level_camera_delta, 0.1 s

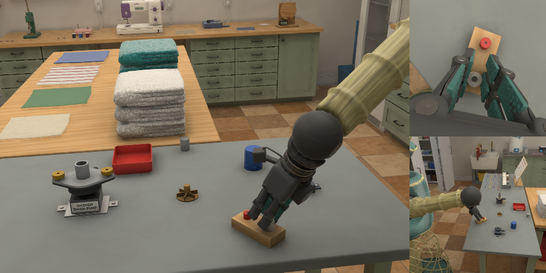R 111 506 776, -34 89 31, 70 1 72, 21. Base. Camera 563, -1 39 92, 100 3 0

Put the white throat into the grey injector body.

R500498500500500500490 B500500500
